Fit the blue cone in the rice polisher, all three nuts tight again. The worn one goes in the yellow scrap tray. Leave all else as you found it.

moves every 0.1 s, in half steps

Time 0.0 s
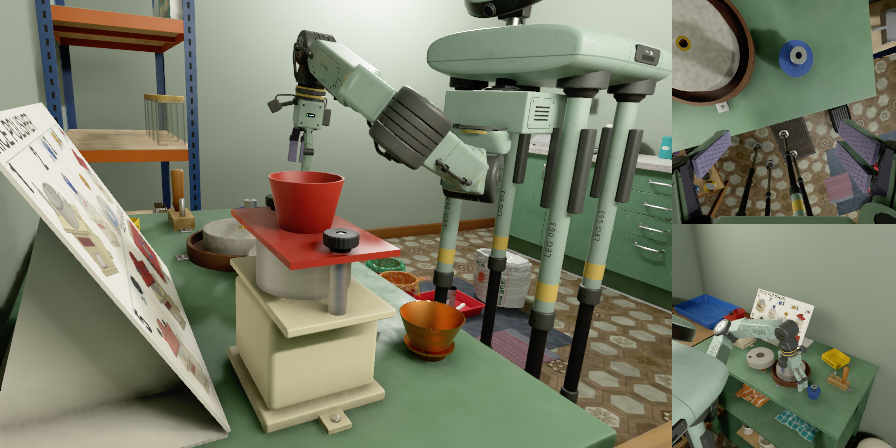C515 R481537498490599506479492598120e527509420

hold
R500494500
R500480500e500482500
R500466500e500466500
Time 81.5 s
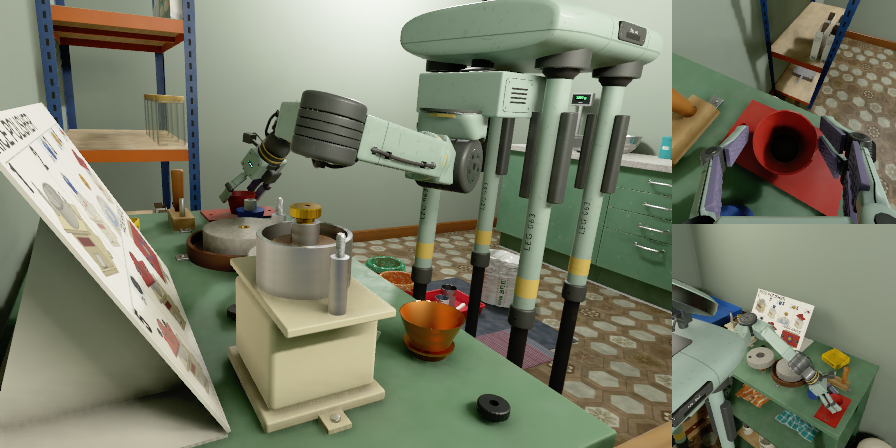C515 R442558526444573541559500581086e497510413

R523470482
R535454465
R540444452498500499460
R543440434497500497460
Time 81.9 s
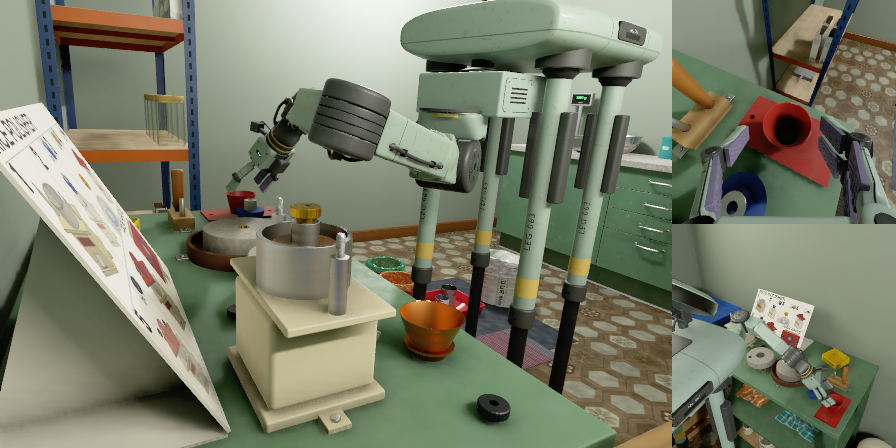C515 R448550519444573540559500581086e506506407

R543440420494500493460
R538444412492502492460
R534450410491502490465
R530454404492502488500e582516465
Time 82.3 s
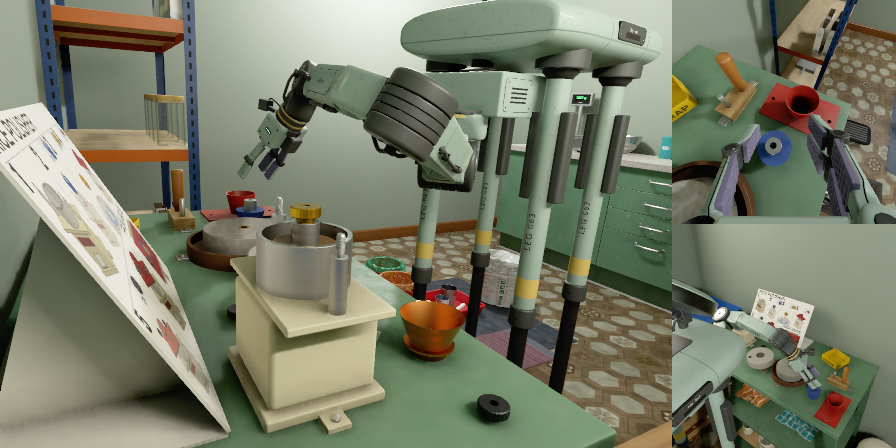C515 R456538501448577537559501580055e525504397

R529456401490502487500e573518472
R526456398490502487500e568516479
R525458400490500487500e561510485
R524460397488500486500
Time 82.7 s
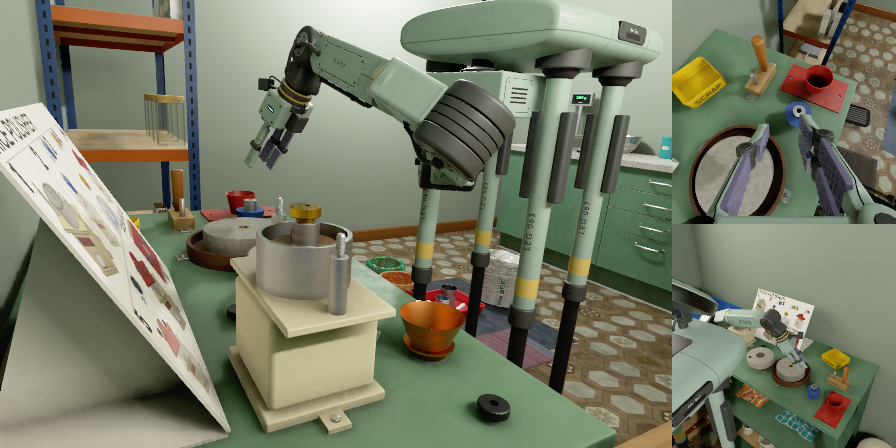C515 R462529481455583533560501580038e540508392

R523464395488502486500
R522468396490502487500
R525468391490502487500
R526470394488500486500
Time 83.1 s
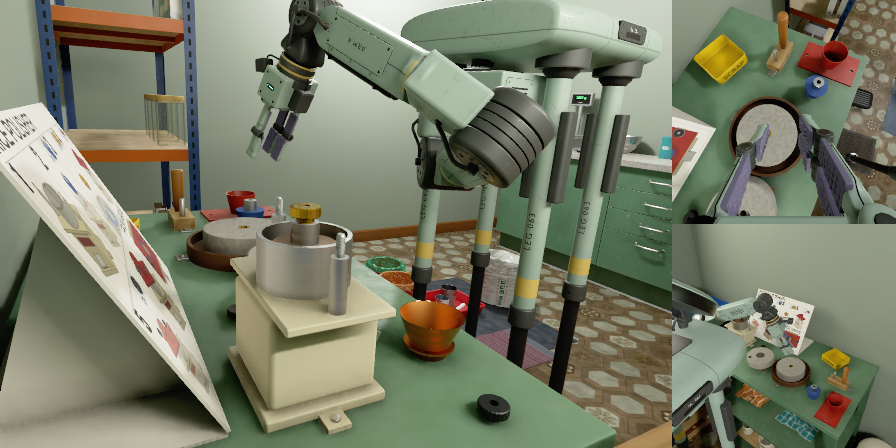C515 R467522459463589527561501579038e551509390

R527472392488500486500
R526476394488502486500
R526480389488502486500e547474507
R526484389488502486500e558450516
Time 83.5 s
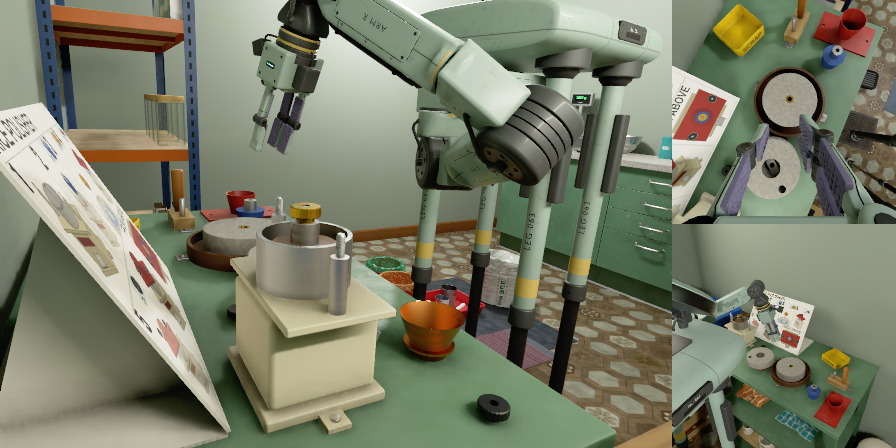C515 R473516436471593521562502578038e560507391

R527486392490500487500e553450518
R528488388490500487500e539462516
R528492388488502486500e533460519
R526496389488502486500e523464517
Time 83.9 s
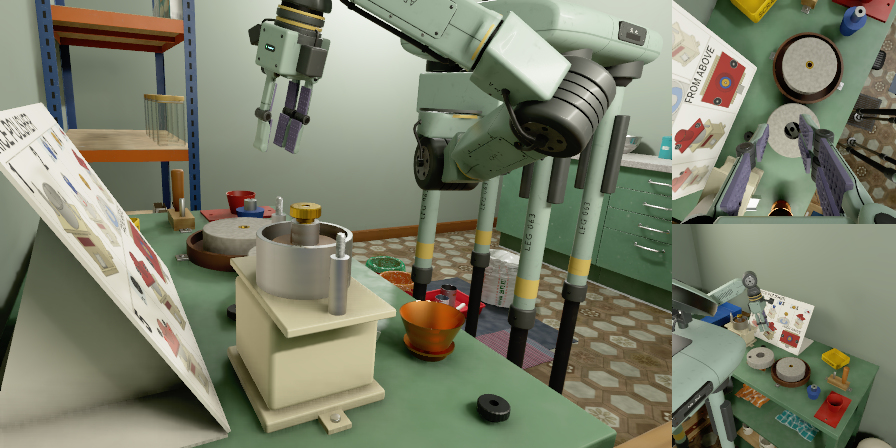C515 R478514414480597515564501577038e569498394

R527496390488500486500
R528498388488500486500
R527500390490502487500e501478509
R527500390490502487500e500464515
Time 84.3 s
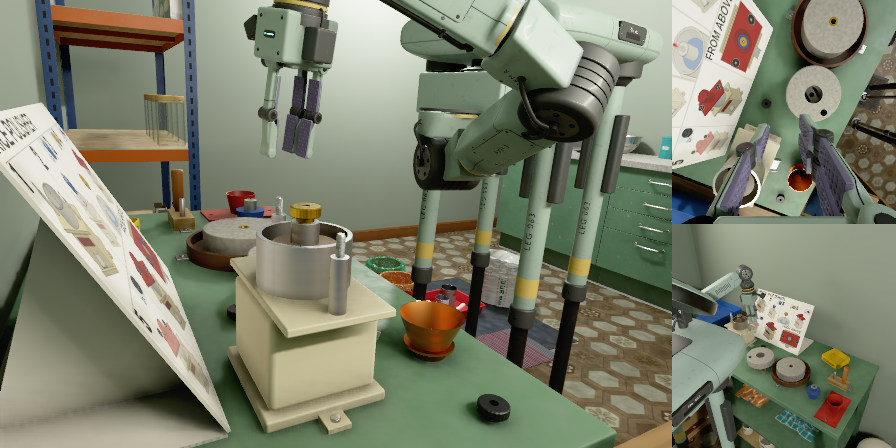C515 R484513391489599509565500576038e570494396

R527498390488500488500
R527496390488500488500
R527498392489502489500
R525500406
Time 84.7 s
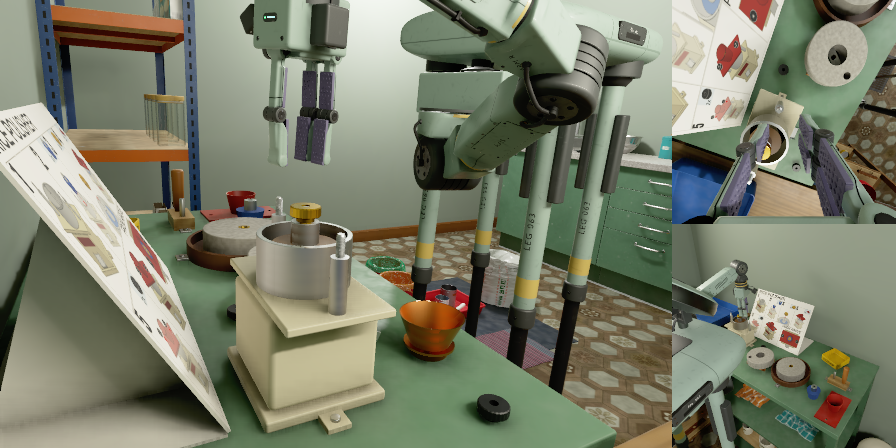C515 R490512369498600503565500576038e567490397

R522506418495500496500
R514526447
R507544468496500498500
R502544486496500498500
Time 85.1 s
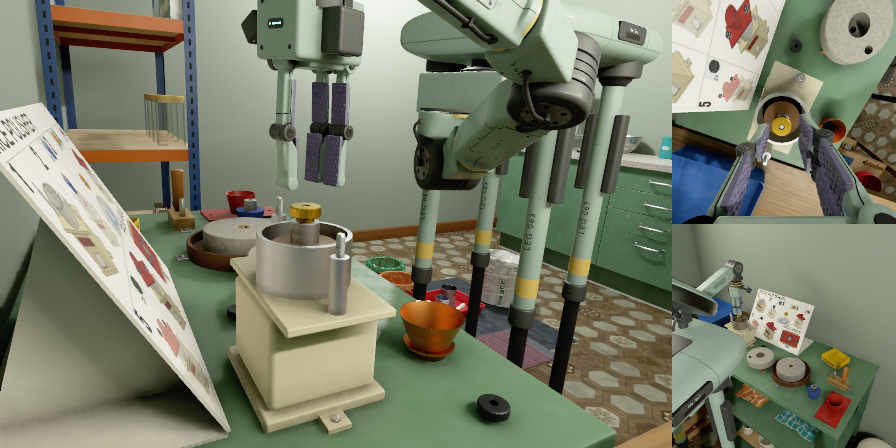C515 R493517356499600501565500576038e566492396

R500532496
R500520500
R500512500
hold
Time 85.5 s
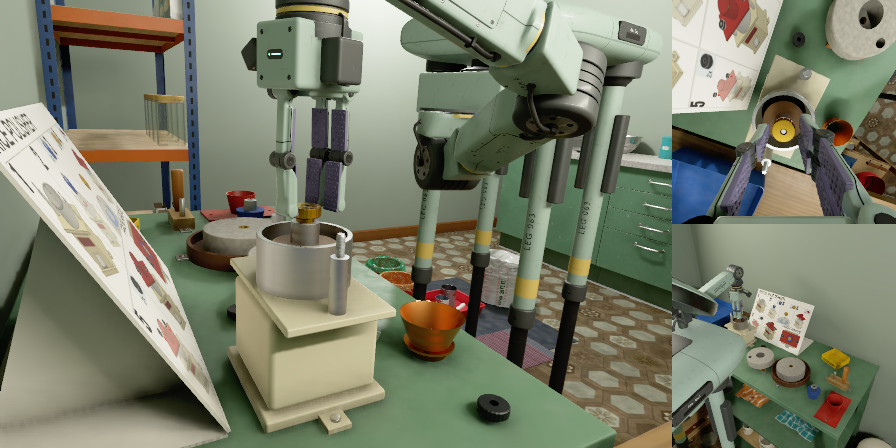C515 R493522356500600500565500576038e567495395

hold
hold
R500500500500496500482
R500500500500492500500
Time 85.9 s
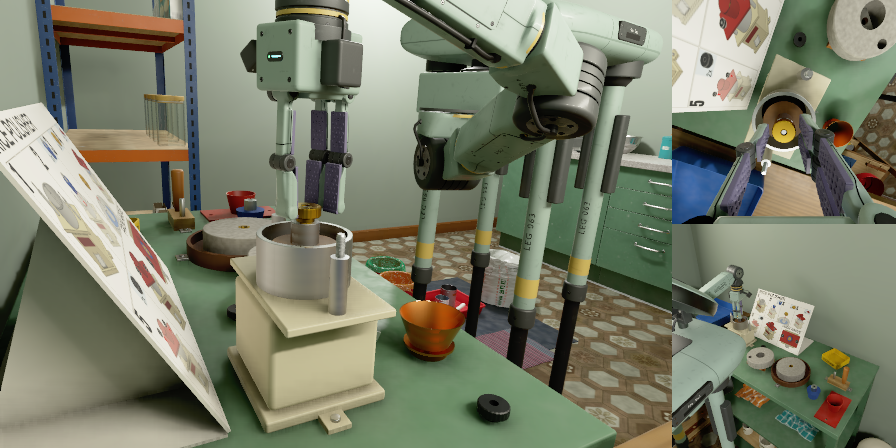C515 R493522356500600500564500577037e567495395

R500500500500486500500
R500500500500474500500
R500500500500442500500
R500500500500412500500
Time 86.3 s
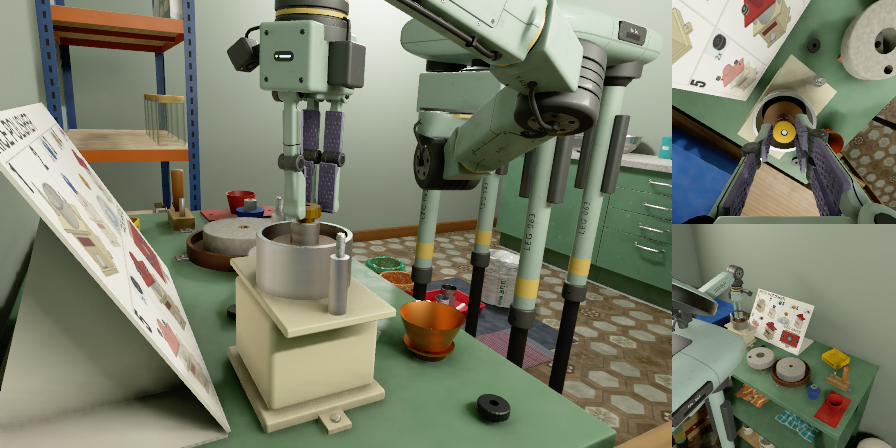C515 R493522356500600500538500592028e567494396

R500500500500398500500
R500500500500394500500
R500500500500396500500
R500500500500394500500
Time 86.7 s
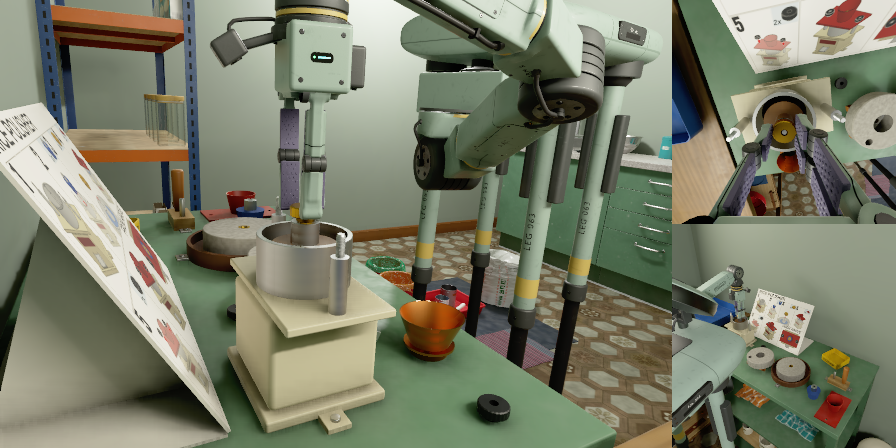C515 R493522356500600500463500593028e568490397

R500500500500394500500
R500500500500394500500
R500500500500394500500
R500500500500396500500
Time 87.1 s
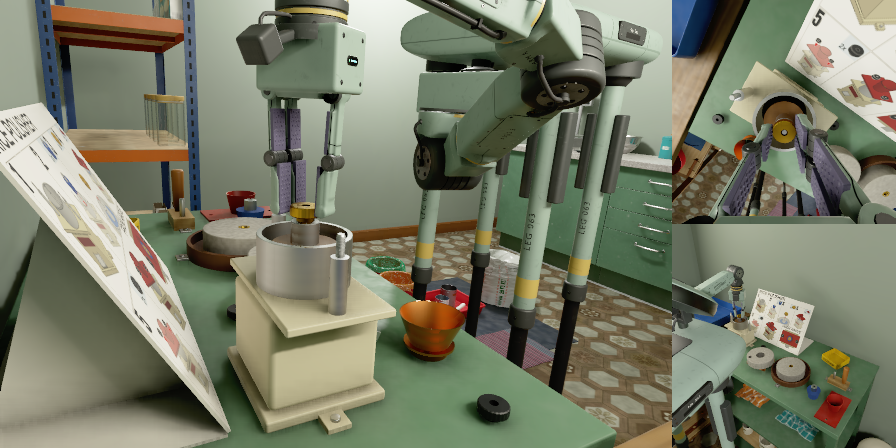C515 R493522356500600500409500541028e568486399

R500500500500396500500e502498501
R500500500500394500500
R500500500500392500500e499496502
R500500500500394500500e500502500
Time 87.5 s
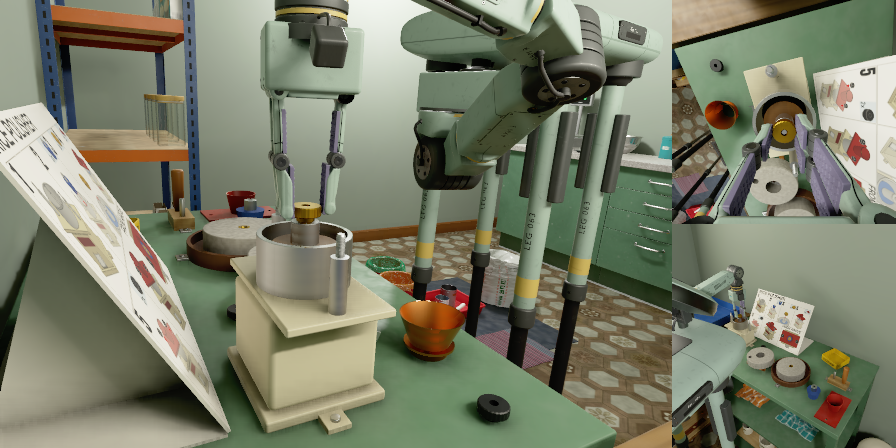C515 R493522356500600500406500467028e568484400

R500500500500392500500
R500500500500394500500e499504497
R500500500500394500500e501504498
R501500498500394500500
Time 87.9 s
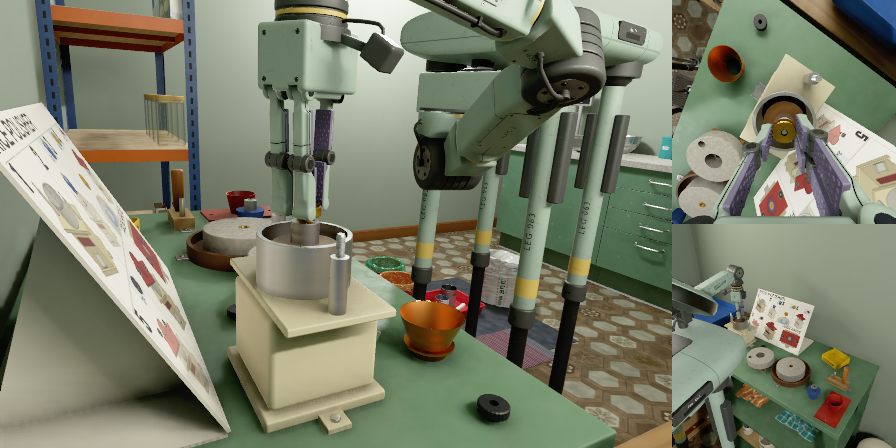C515 R493522356500600500456500410028e568485400

R501500498500392500500
R501500498500400500500
R501500498500436500500
R501500498500474500500
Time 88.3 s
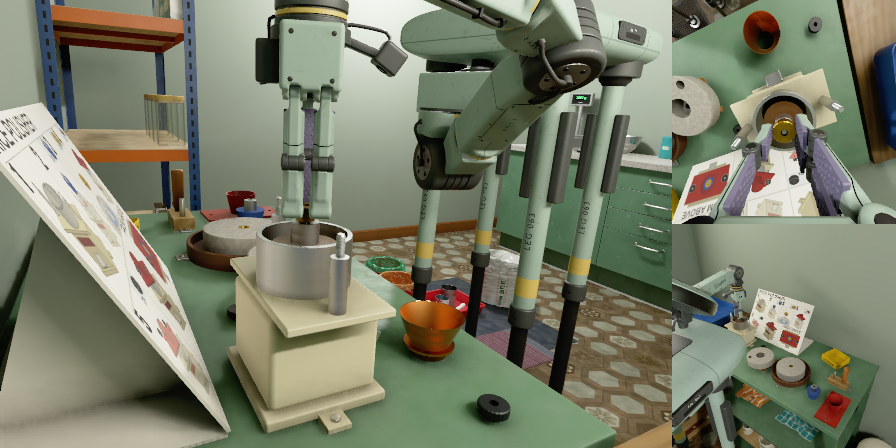C515 R493522356500600500511500401028e568481402

hold
hold
R501500498500506500510
R501500498500516500506
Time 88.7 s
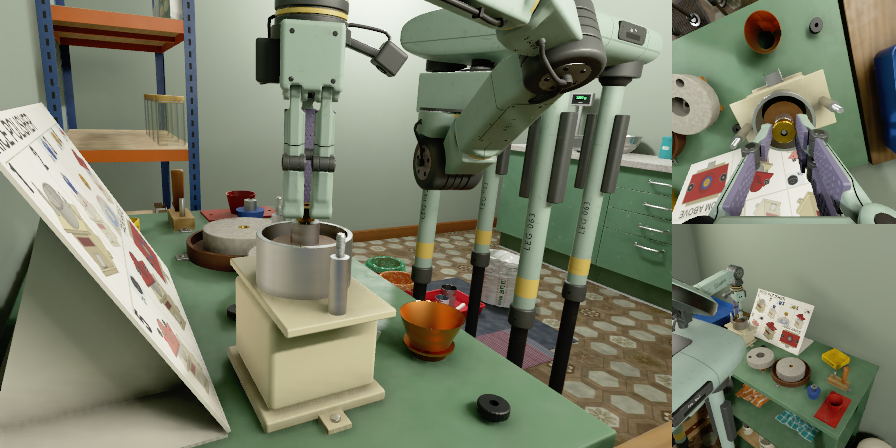C515 R493522356500600500510500400032e568481402

R500500500500550500500
R499500502500588500500
R499502502500608500500
R500500500500610500500
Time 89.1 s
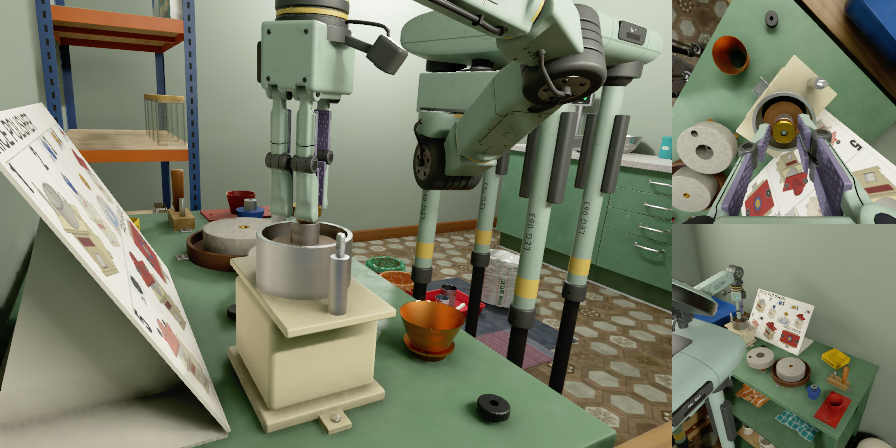C515 R493522356500600500450500413034e568484400

R500500500498612499500
R500500500498612499500
R500502500500610500500
R500500500500610500500
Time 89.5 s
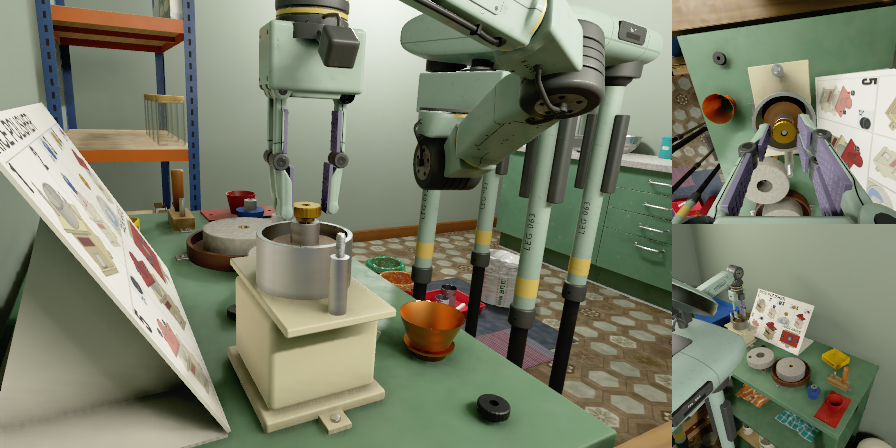C515 R493522356500600500403500476034e568488398

R500500500500612500500e495526487
R500500500500610500500
R500502500500612500500
R500500500500610500500
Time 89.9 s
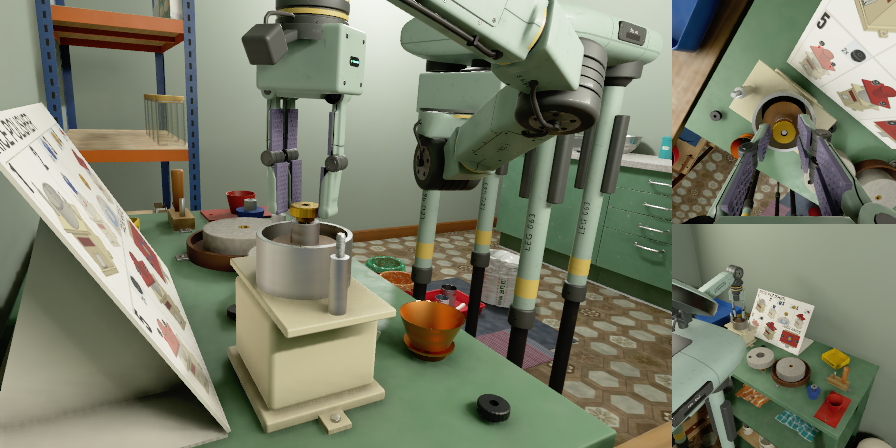C515 R493522356499600500416500554034e568493396

R500500500498612499500
R500500500498610499500e500498500
R500500500500612500500
R500500500500610500500
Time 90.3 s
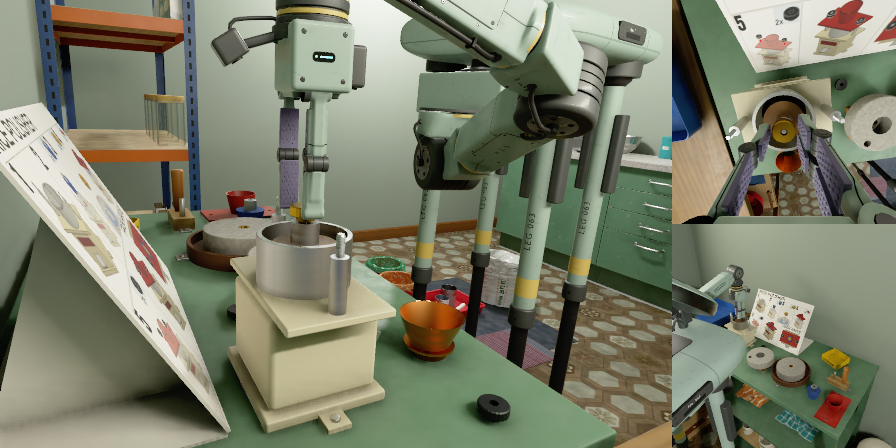C515 R493522356500600500480500598034e567494395

R498500499500612500500e499496502
R500500500500610500500e502486505
R502498501500610500500
R500500500500612500500
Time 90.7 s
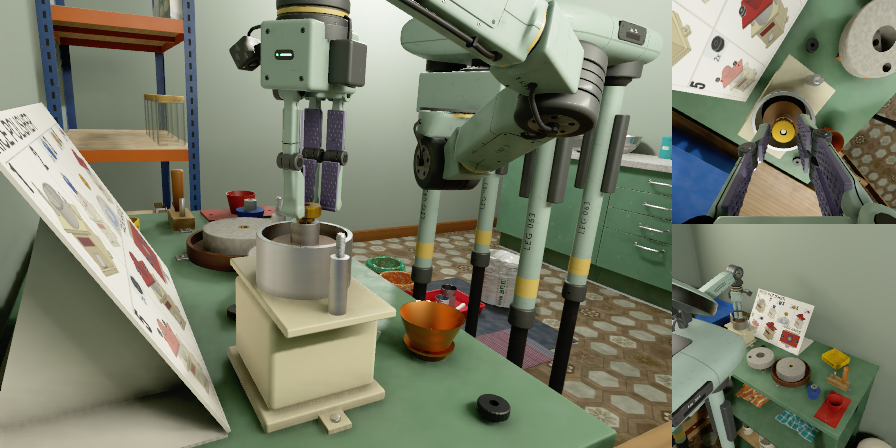C515 R493522356500600500556500583034e568494395

R498502499500612500500e499496502
R500502500500612500500
R502498501500610500500
R500500500500610500500e497504497
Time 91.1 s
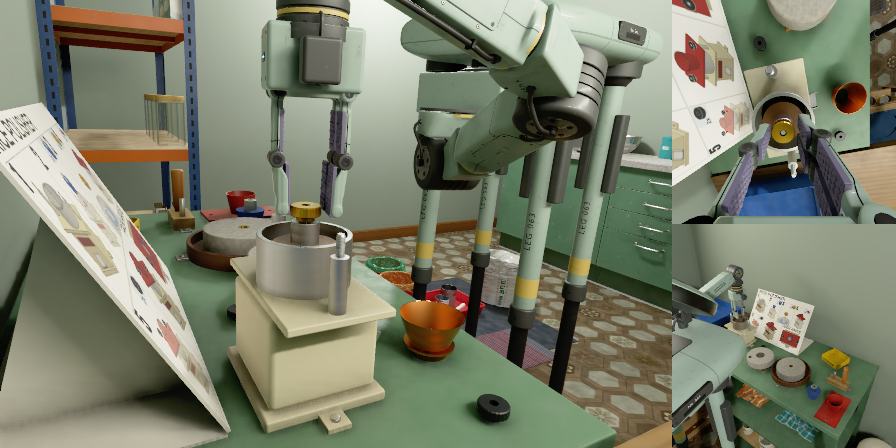C515 R493522356500600500599500516034e567495395

R498502499500608500500e500488504
R500500500500610500500
R500498500500610500500
R500500500500602500487
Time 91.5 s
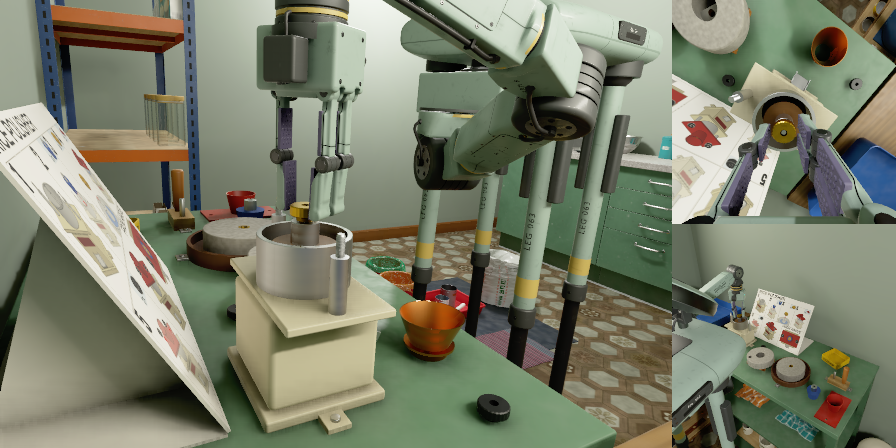C515 R493522356500600500580500440034e567495395

R500500500500562500500
R500500500500510500500
R500500500498452499500
R500500500498410499500
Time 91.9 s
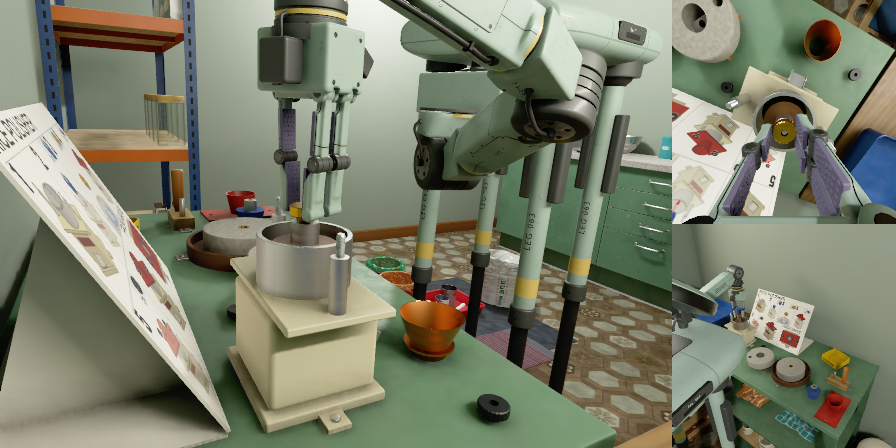C515 R493522356500600500584500445029e567496395

R500498500500394500500
R502498501500388500490
R502498501500388500500
R502500501500386500500
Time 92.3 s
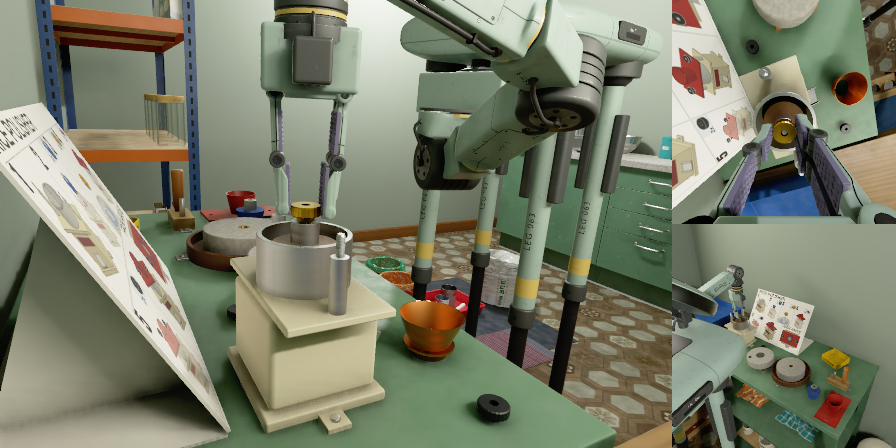C515 R493522356500600500597500522028e568492396

R502500501500388500500e503474512
R502498501500388500500
R502498501500388500500
R502498501500388500500
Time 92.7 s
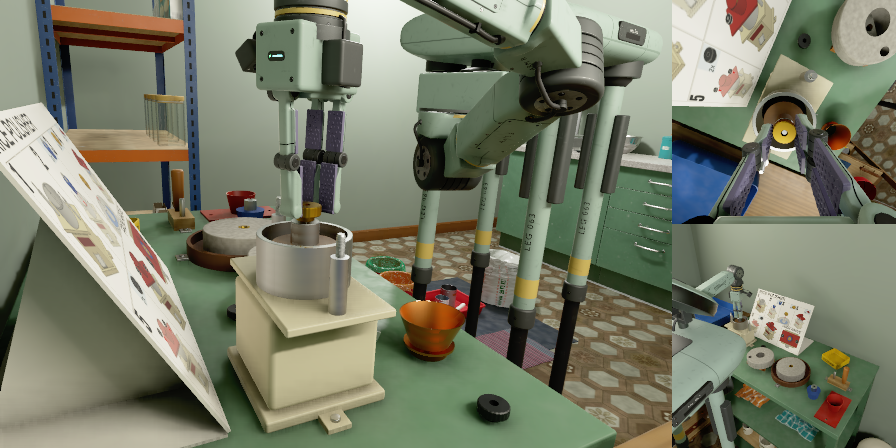C515 R493522356500600500551500586028e568487399

R502498501500386500500
R502498501500388500500e502488505
R502498501500388500500e502496501
R500498500500386500500
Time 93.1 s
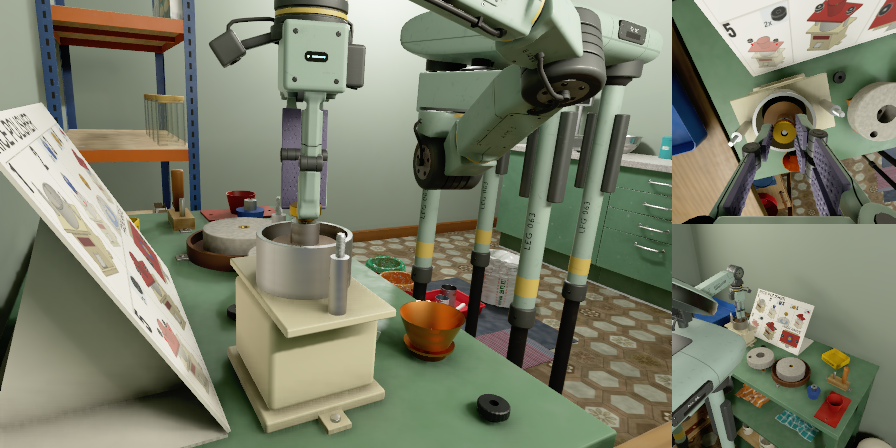C515 R493522356500600500473500596028e568485400

R499498502500388500500e501500503
R500498500500386500500
R500498500500390500500e501504498
R500498500500388500500e500508496
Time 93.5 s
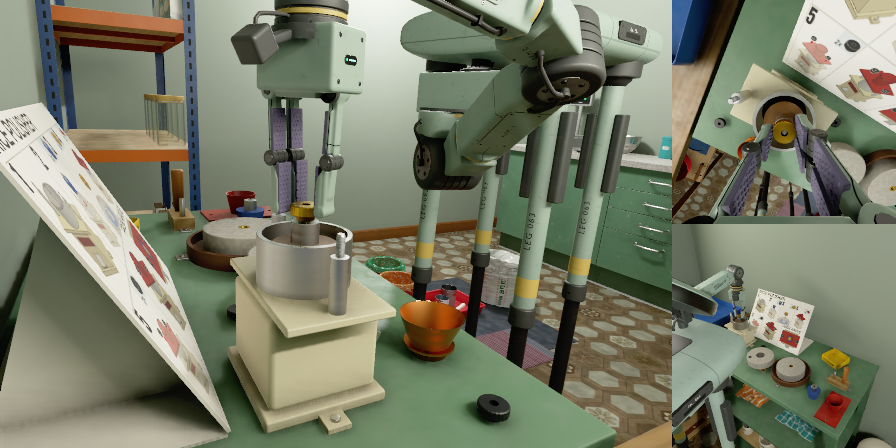C515 R493522356500600500411500545028e568484400

R500498500500386500500
R500498500500388500500e500502500
R500498500500388500500
R500498500500386500500e500500500
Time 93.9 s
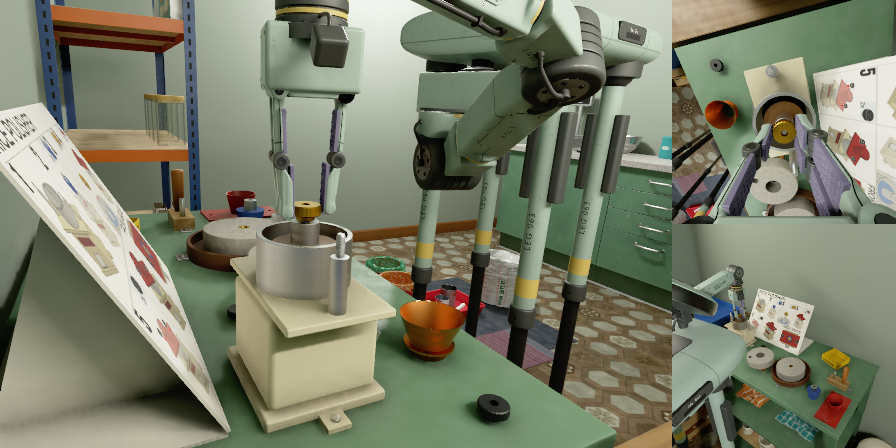C515 R493522356500600500406500467028e568484400

R500498500498388499500e500502500
R500498500498386499500
R500498500500388500500e500500500
R500498500500388500500
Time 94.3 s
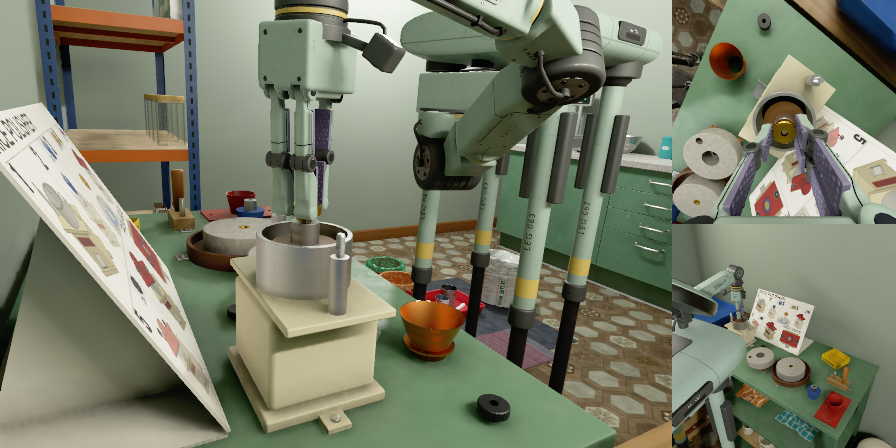C515 R493522356500600500460500409028e568484400

R500498500500388500500e499488506
R500500500500394500500
R500500500500432500500
hold
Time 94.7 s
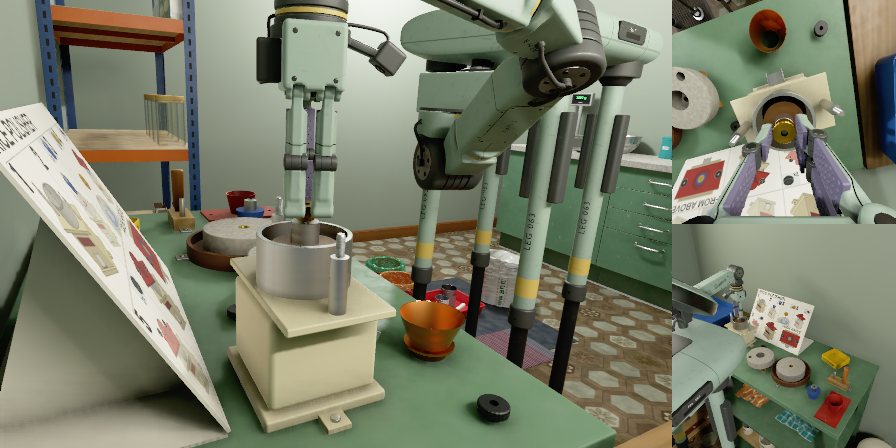C515 R493522356500600500519500402028e568482402

hold
R501500498500500500500
R501500498500500500510
R500500500500504500506
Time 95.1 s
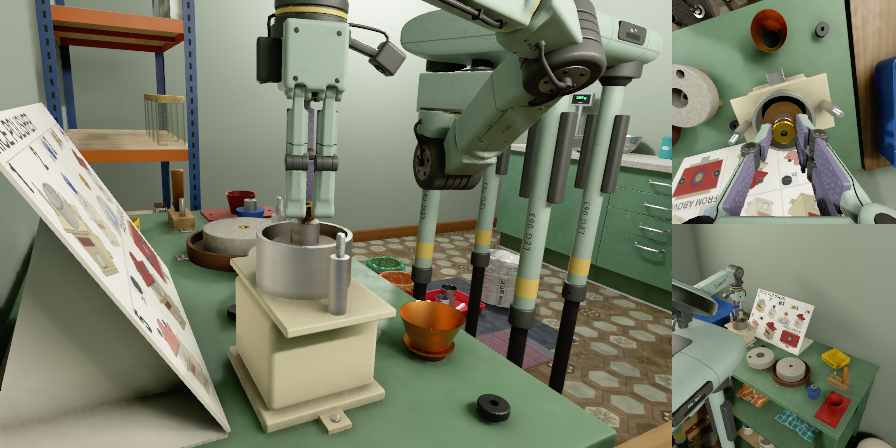C515 R493522356500600500519500402033e568481402

R500500500500514500500
R500500500500552500500
R500500500500588500500
R500500500500608500500
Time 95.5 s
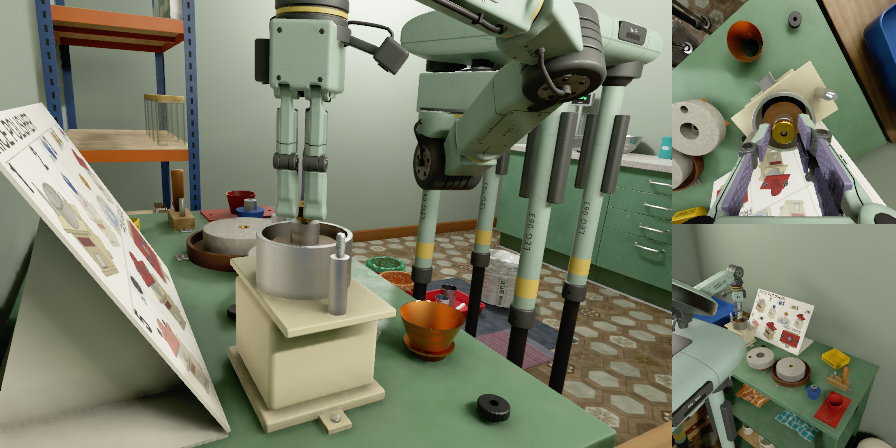C515 R493522356500600500476500403034e568483401

R500500500500614500500
R500500500500614500500
R500500500500612500500
R500500500500612500500
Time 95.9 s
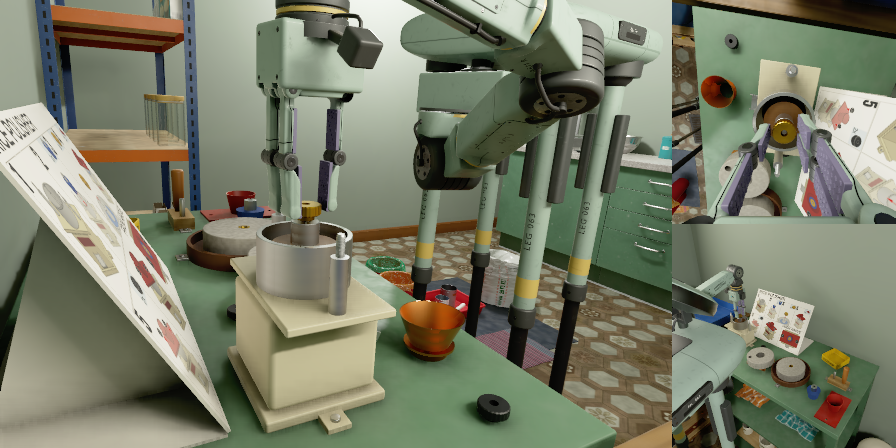C515 R493522356500600500412500452034e568488398

R499500502500612500500
R500500500498612499500
R500500500498612499500
R500500500500612500500
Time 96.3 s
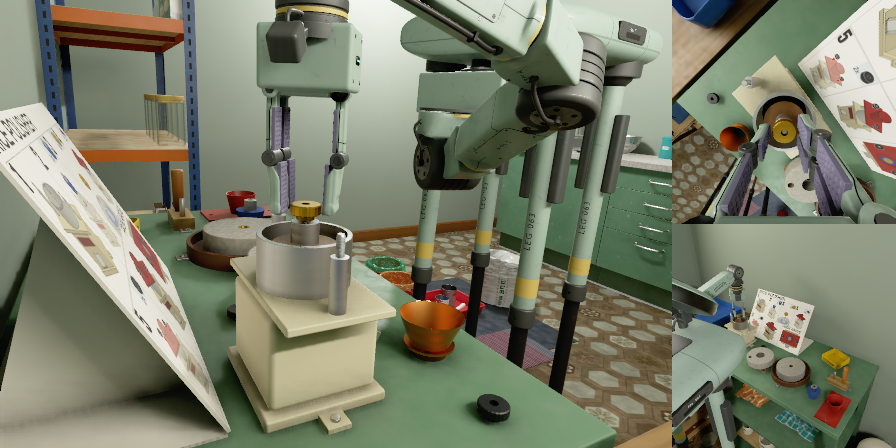C515 R493522356500600500405500531034e568492396

R500500500500614500500
R500502500500614500500e498510495
R500500500500614500500e498500499
R500500500500612500500
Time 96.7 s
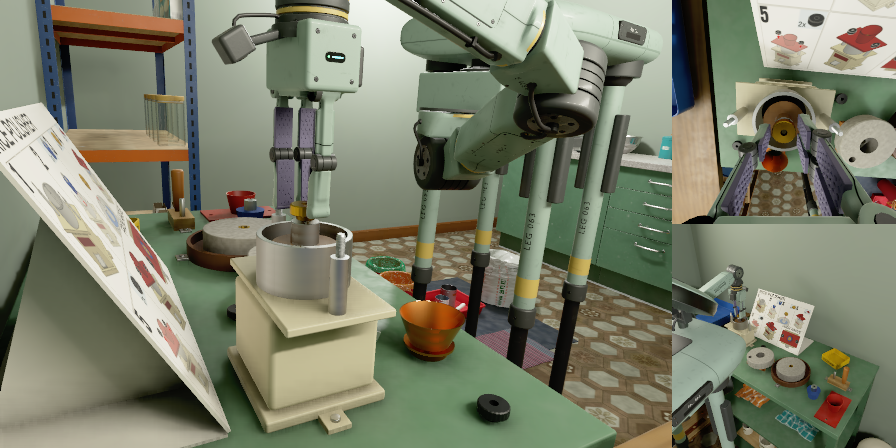C515 R493522356500600500457500590034e567494395

R500500500500614500500e498502499
R498500499500612500500e501494503
R500500500500612500500
R500500500500612500500
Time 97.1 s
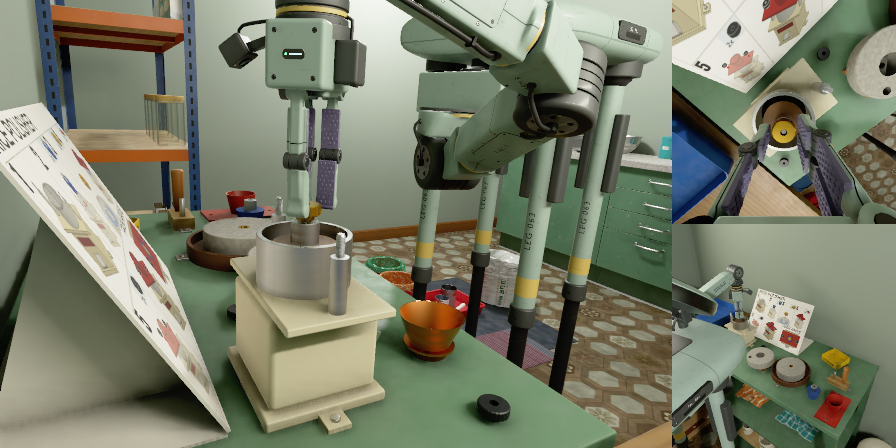C515 R493522356500600500537500593034e567494395

R500500500500612500500e500502500
R500500500500612500500e502490505
R500498500500610500500
R500500500500610500500
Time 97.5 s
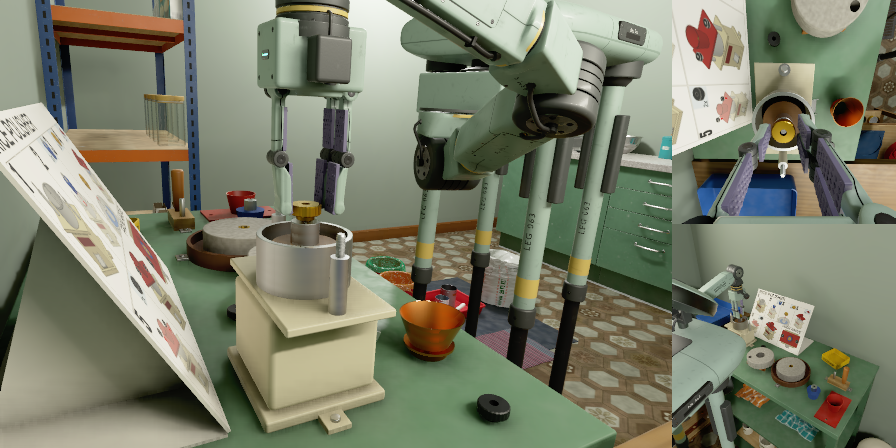C515 R493522356500600500593500537034e567494395

R498502499500612500500e501496503
R500502500500612500500
R500498500500612500500
R500500500500614500500
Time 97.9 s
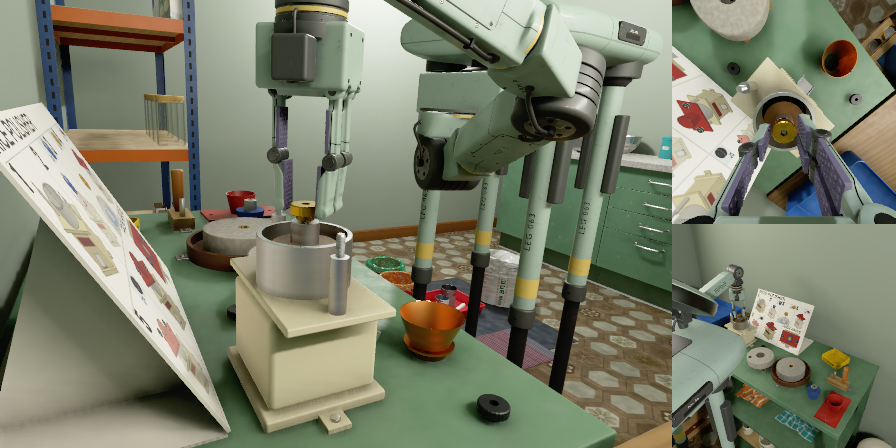C515 R493522356500600500591500458034e567495395

R500502500500604500487
R500500500500564500500
R500500500500512500500
R500500500500454500500
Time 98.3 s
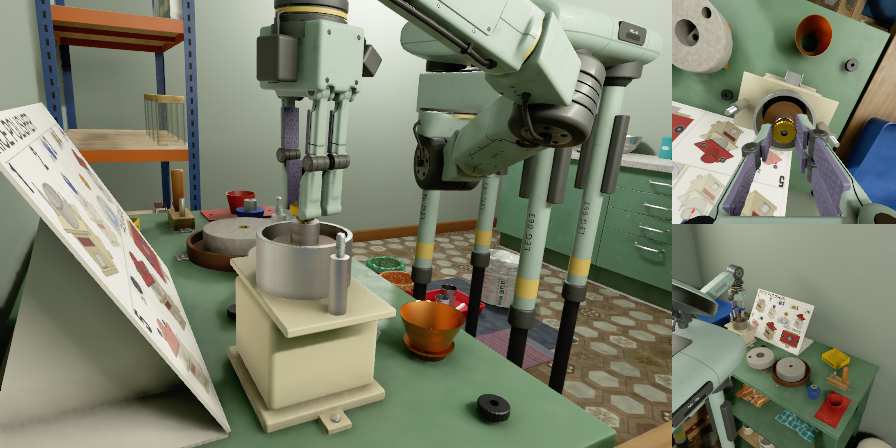C515 R493522356500600500572500431029e566497394

R500500500500410500500
R500500500500390500500e507476509
R500500500500388500490
R500500500500386500500
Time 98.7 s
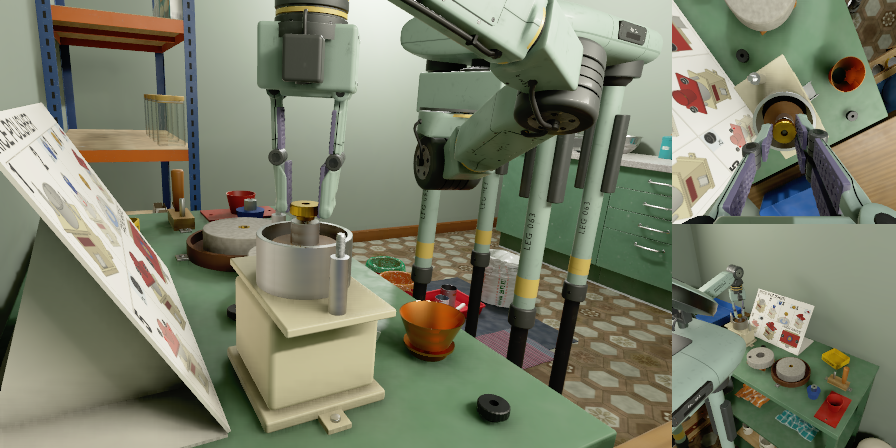C515 R493522356500600500600500502028e567493396

R500500500500386500500
R500500500500388500500
R500500500500390500500
R500500500500388500500
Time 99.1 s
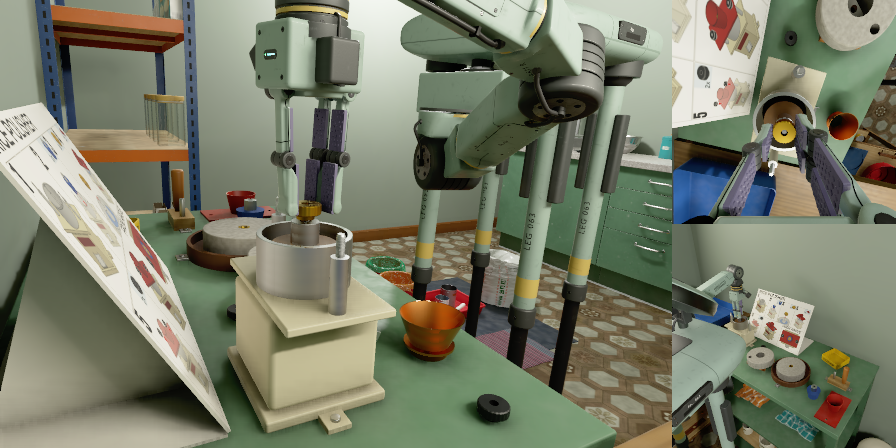C515 R493522356500600500568500574028e568489397

R500500500500386500500
R500500500500386500500
R500500500500388500500
R500500500500388500500e499488506
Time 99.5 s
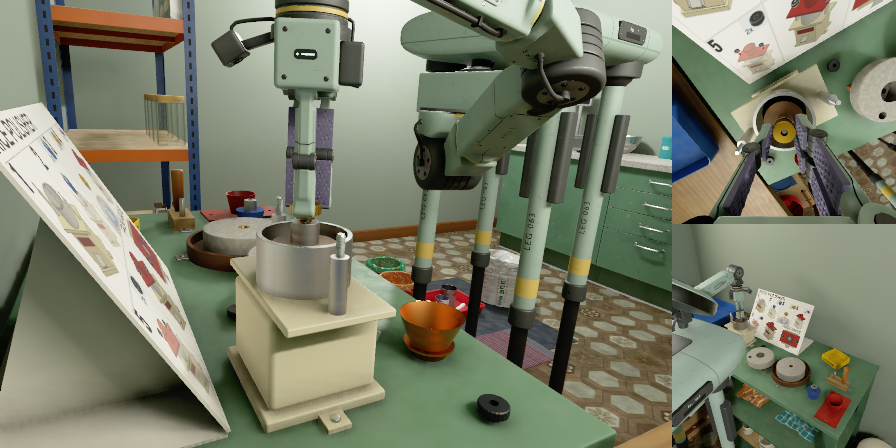C515 R493522356500600500493500600028e568485400

R500500500500386500500e499496502
R500500500500388500500
R500500500500388500500e499504497
R500500500500386500500
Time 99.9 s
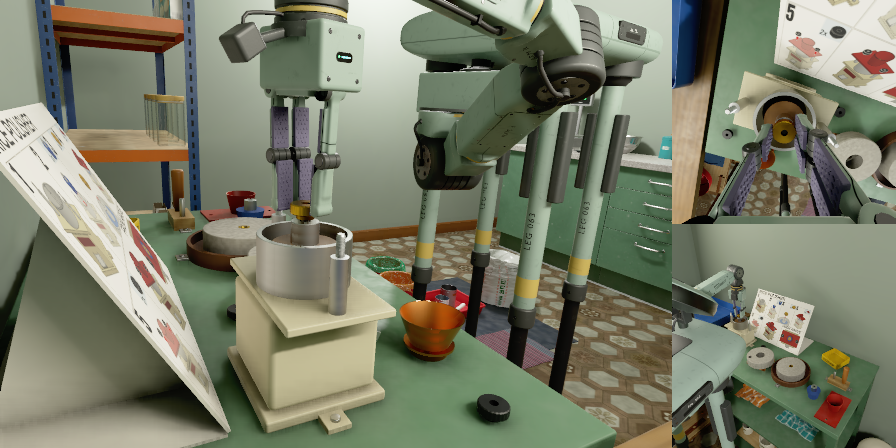C515 R493522356500600500423500563028e568484400

R500500500500388500500e498508495
R500500500500386500500
R500500500500386500500e501496503
R500500500500388500500e500502500
